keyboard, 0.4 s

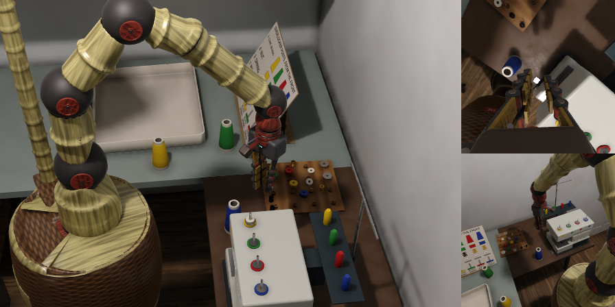R 92 1277 1240, -2 100 -1, 73 0 -68, 20. Base. Camera 1521, 0 69 73, 100 0 0

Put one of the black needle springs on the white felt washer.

> d19 f77 w51 q5
